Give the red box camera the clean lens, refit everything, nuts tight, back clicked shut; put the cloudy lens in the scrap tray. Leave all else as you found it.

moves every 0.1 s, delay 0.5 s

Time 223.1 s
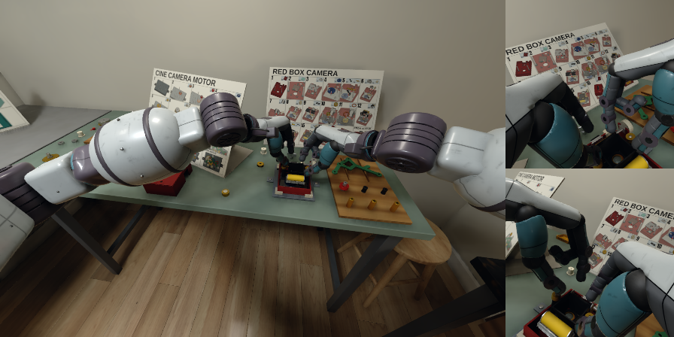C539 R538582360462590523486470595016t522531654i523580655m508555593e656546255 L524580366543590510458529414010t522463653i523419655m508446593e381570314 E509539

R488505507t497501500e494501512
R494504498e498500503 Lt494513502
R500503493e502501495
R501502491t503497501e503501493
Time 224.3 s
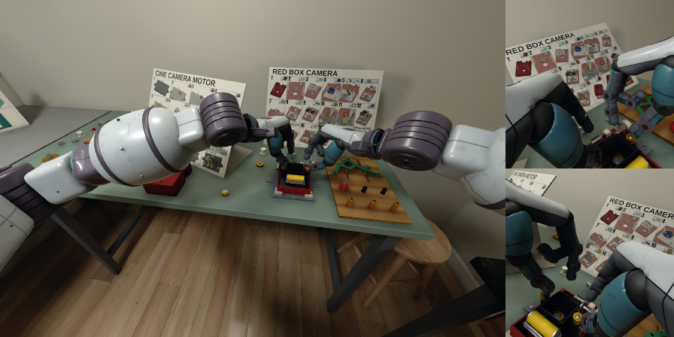C539 R542582363462590523487470594007t517540652i523580655m508555593e656546254 L524580366543590510458529414011t521464653i523419655m508446593e380570314 E509539

R524499504t502504499
R519500507t498504499
R507501504t496503500 Lt494514502
hold
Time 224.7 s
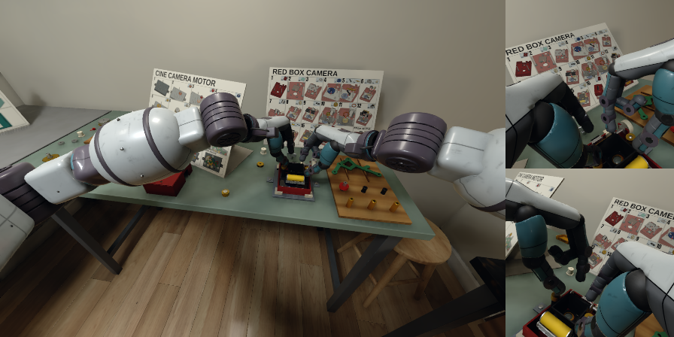C539 R538582360462590523486470595017t522530654i523580655m508555593e656547255 L524580366543590510458529414010t522463653i523419655m508446593e381570314 E509539

hold
R504492501e501492498 L500501501t494518501i499497500
R509483499499501499500e503487495 L498491501500501500500t495523501i499493500
R516482492498503497500e505486489 L488486498500504501500t495526500i498490500
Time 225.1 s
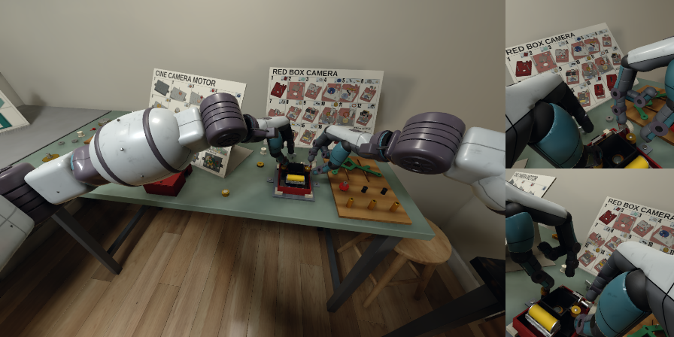C539 R545582360462590523486470594013t525534653i523580655m508555593e658546250 L524580366543590510458529414011t522464653i523419655m508446593e380570314 E509539

R522485484496504495500 L476486493500508503500t500514499i498489500
R529486479494505493500 L464489490500513504500t504501499i499489500
R533489475492506491500 L457494489499516505500t505498500i500489500
R536491475491507490500 L453496489499517506500t503500500i500489500e462477472
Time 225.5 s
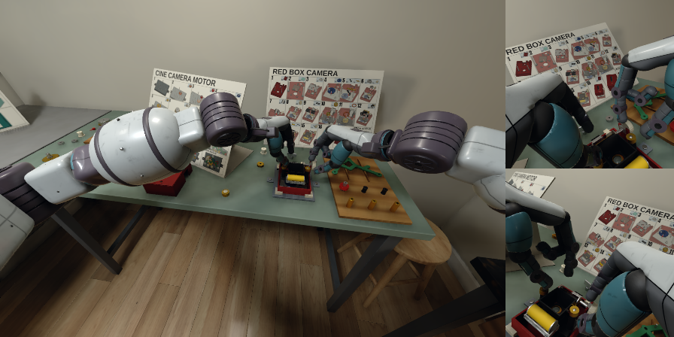C539 R546580360462590523486470595011t522536654i523580655m508555593e659545249 L524580366543590510458529414013t521466653i523419655m508446593e380570314 E509539

R536491476490507490500 L453497489500517507500t502506500i500489500
R533492477491506491500 L453497488500517507500t501509500i500489500
R529493480492504493500 L453497488500518506500t500511500i500489500
R522495486494503494500 L454497491500518506500t500511500i500489500
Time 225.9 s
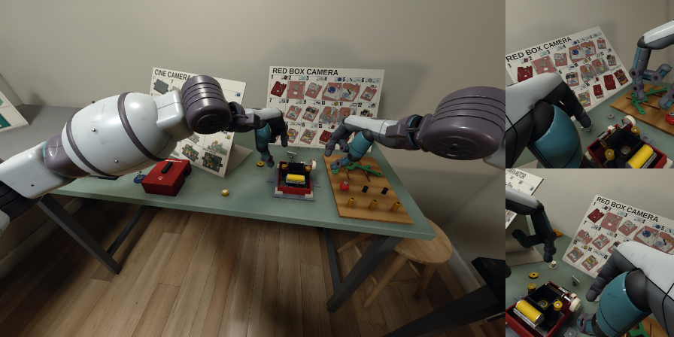C539 R555573354469593520490476597011t522536654i523580655m508555593e662538241 L515574363540592505447527420042t518489653i521406655m508446593e372563309 E509539

R514496491495502496500 L455499493500517507500t500511500i500489500
R507499495 L457500497501517507500t500511499i500489499
R502500499499501499500 L458501500502518506500t500509499i500492499e491494489
L459501504502518506500e493494492
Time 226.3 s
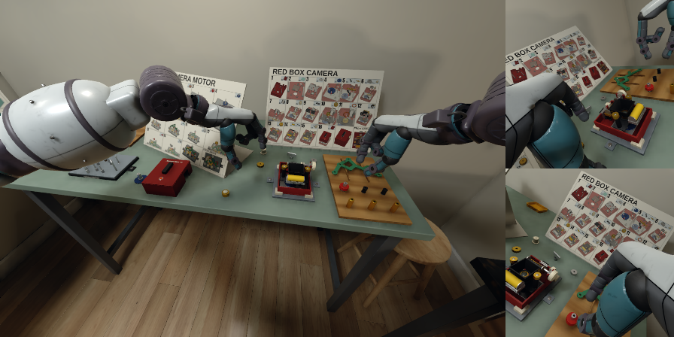C539 R571570343484598510498489599011t522536654i523580655m508555593e665535232 L494574358531595497427521435052t522492653i522393655m508446593e357556298 E509539

L460502507502517506500e497497496
L461503509503517506500e499497499
Re500497500 L461504509503517506500
L461503509503517505500
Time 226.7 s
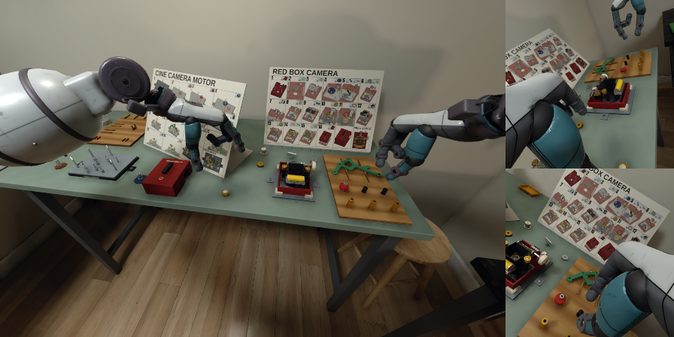C539 R578568338489599504501496600011t522536654i523580655m508555593e666533228 L474573354521598493411515457074t521506653i521378655m508446593e349553288 E509539

L462503509504517505500
L464504508504516505500
L468505508503514504500
L478511507502509503500
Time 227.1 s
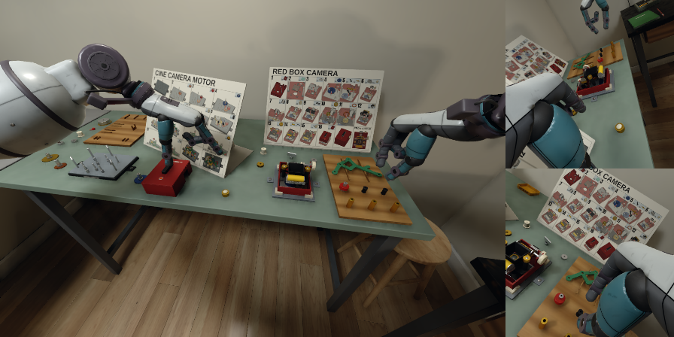C539 R578568338490599504502496600011t522536654i523580655m508555593e665533228 L456574357511599494402510482081t521511652i521373654m508446593e346551285 E509539

L487515506
L494511504
hold
hold
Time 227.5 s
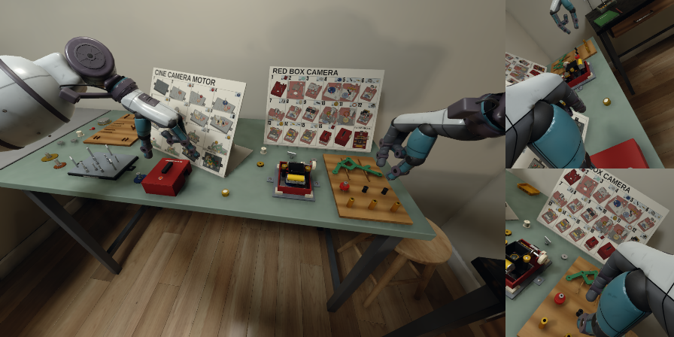C539 R578568338490599504501496600011t522536654i523580655m508555593e665532228 L440575360504600498400504507081t521511652i521373654m508446593e345551284 E509539

hold
hold
hold
R500499499 L500500499
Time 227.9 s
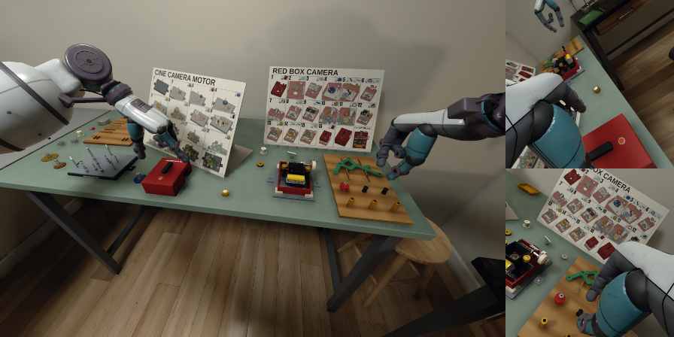C539 R578568338490599504501496600011t522536654i523580655m508555593e665532228 L433580363502600500401502515081t521511652i521373654m508446593e345552283 E509539

L500499498
hold
R500500499
hold
hold
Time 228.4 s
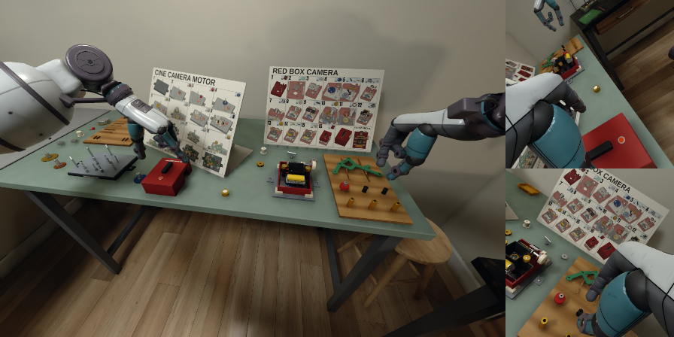C539 R578568338490599504501496600011t522536654i523580655m508555593e665532228 L433580363501600500401501515081t521511652i521373654m508446593e345552283 E509539

Rt499495501i499506501
Rt499483502i499516502
Rt499465501i498530502
Rt501460499i499534500
Rt501470497i500526497
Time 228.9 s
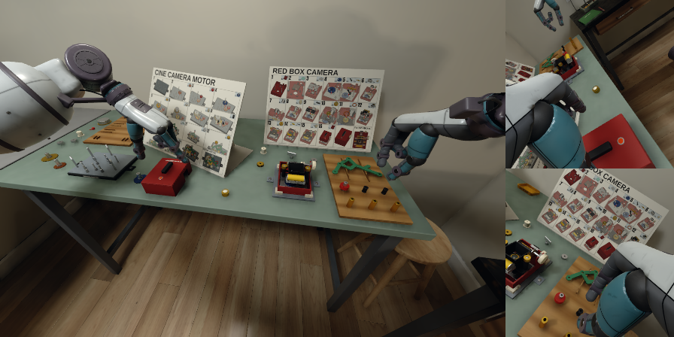C539 R578567337490599504502496600011t522536654i523580655m508555593e665532228 L433579362501600500401501515081t521511652i521373654m508446593e345552283 E509539

Ri501512498
Rt500492498i500512497
Ri500507498
Rt500496499i500507498
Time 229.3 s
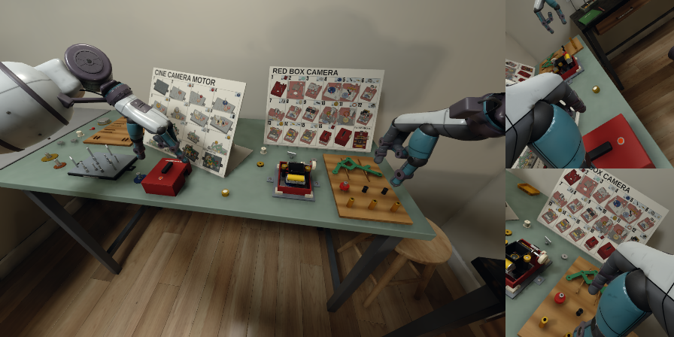C539 R578567337490599504502496600046t521513656i521603658m508555593e665532228 L433579363501600500401501515081t521511652i521373654m508446593e345552283 E509539

Ri500503499
Rt500505501i500494501 L500501500
Rt500508501i500489502 L499507500e498498497
R500501500t500511501i500490501 L497515500
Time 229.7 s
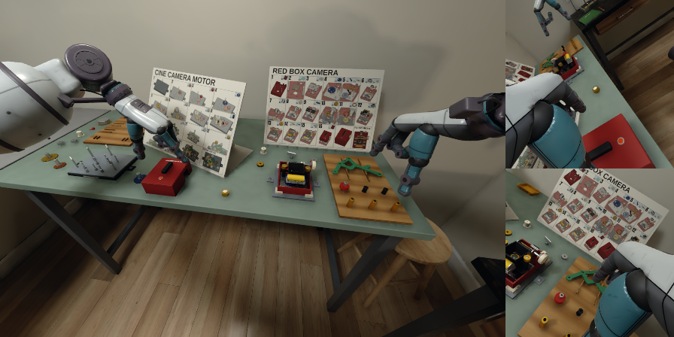C539 R578567337490599504501496600081t522489653i522625654m508555593e665532228 L433579363501600500401501515081t521511652i521373654m508446593e345552283 E509539

Rt500511500i500492500 L497518500
Rt499511500i499491500 L498520500
R500501500t499511500i499490500 L500519500
Rt500510500i500489499 L500519500
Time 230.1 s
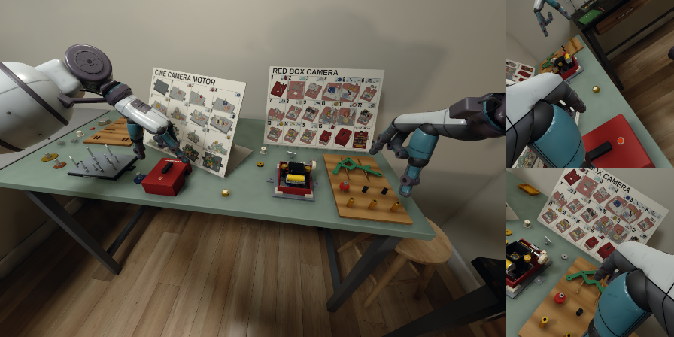C539 R578567337490599504501496600080t522489653i522625654m508555593e665532228 L433580363501600500401501515081t521511652i521373654m508446593e345552283 E509539

R500501500t501510495i501489493 L500517500
Rt502511489i502489488 L500515500
Rt502510485i503491483 L500509500
Rt501506488i502491487
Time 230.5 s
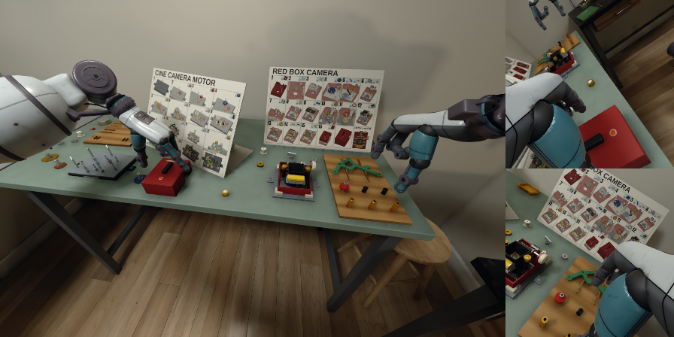C539 R578568337490599504501496600060t521503653i521613655m508555593e665532228 L432588363501600500401501515081t521511652i521373654m508446593e344554281 E509539

Rt501506490i502491493
Rt501508494i501495498
Ri500497499 Lt500498501
Rt500507499i500496500 Lt500493501i500503501
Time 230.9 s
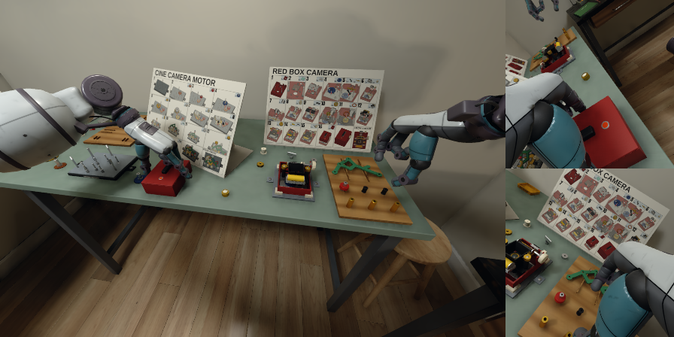C539 R578568337490599504501496600038t523517646i523597645m508555593e665532228 L432595363501600500401501515081t521511652i521373654m508446593e344556281 E509539

Rt499497502i500498499m501499499 Lt500490501i500507501
Rt500499499i501495499m501499496 Lt500488500i500510501
Rt500501499i500499500m501500500 Lt500490500i500511500
Rt500501498m500500501 Lt500490500i500510500
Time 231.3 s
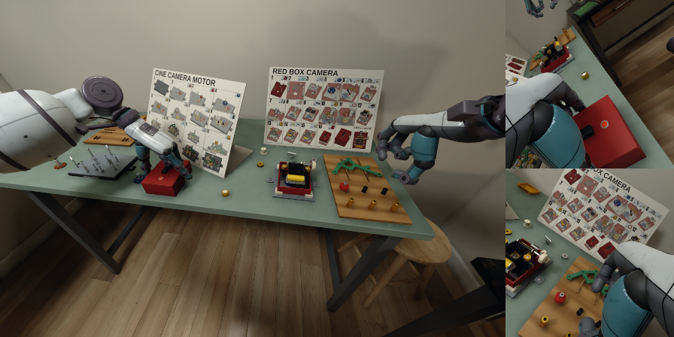C539 R578568337490599504501496600025t524526634i525588635m508555593e665532228 L432596363501600500401501515081t521511652i521373654m508446593e344556280 E509539

Rt500503499i500499500m499500500 Lt500499500i500499500
Rt500501500i500501500m500500501 Lt501483501i501514502m500500498
Rt500500501i500499500m500500501 Lt501466498i502532500m500501496
Rt500502500i500498500m500500499 Lt502455495i504544497
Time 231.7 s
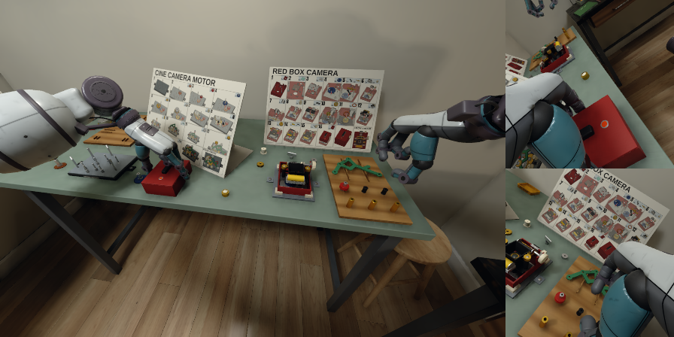C539 R578568337490599504501496600021t524527634i526584634m509554591e665532228 L432596363501600500401501515065t522500653i521383655m508446593e344556280 E509539

Rt500501500i500500501m500500501 Lm500500496
Rt500502500i500501500 Lt502456494i504544496m500500496
Lm500500496
Ri500501500 Lm500500496
hold
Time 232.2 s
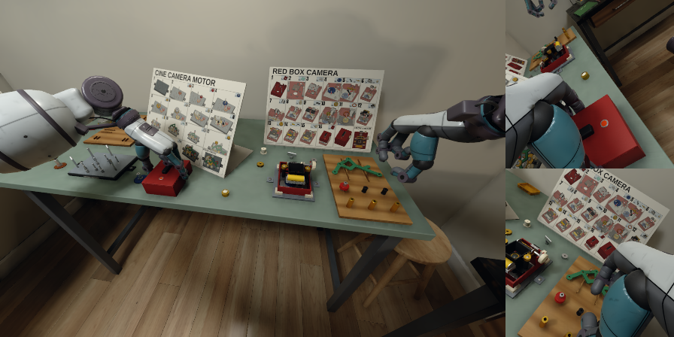C539 R578568337490599504501496600018t524530633i526584635m509554592e665532228 L432596363501600500401501515060t522496654i521386655m508446591e344556280 E509539

Lm500500496
L500493500
L500482500m500500496
L504470498e501490504
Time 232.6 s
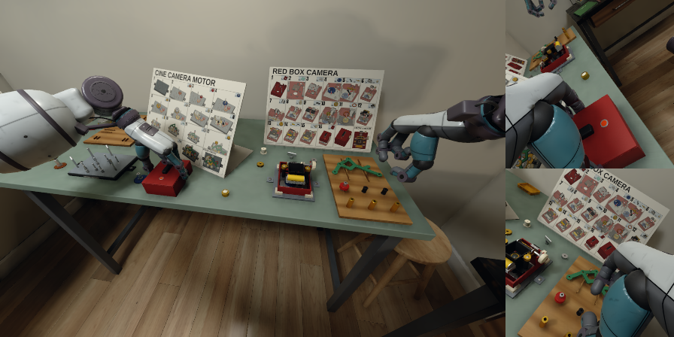C539 R578568337490599504501496600017t524532633i526584635m509554593e665532228 L432596363501600500401501515059t521495654i522386655m508446586e344556280 E509539

L510461496m500499498e502488506
L521463492
L533474488
L541482487
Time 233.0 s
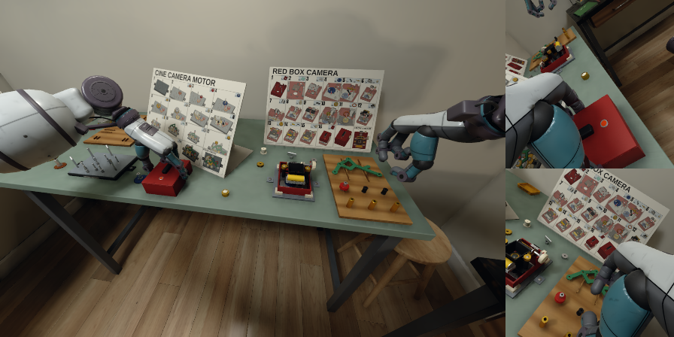C539 R578568337490599504501496600016t524532633i526584635m509554593e666532228 L432595363501600500401501515059t521495653i521386655m509446582e344556280 E509539

L545486487e514500519
L546488487e516499521
L547490488e518500522
L547492490e521502524
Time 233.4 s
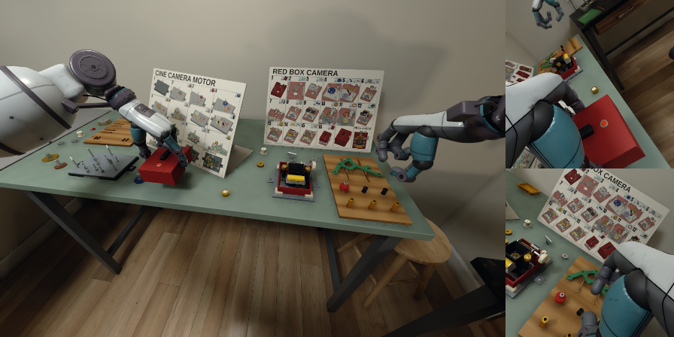C539 R578568337490599504501496600016t524532633i526584635m509554593e666532228 L436580361501600500401501515059t521495653i521386655m509445579e345552284 E509539

L548494492e523501525
L548495495
L549495498
L549497502
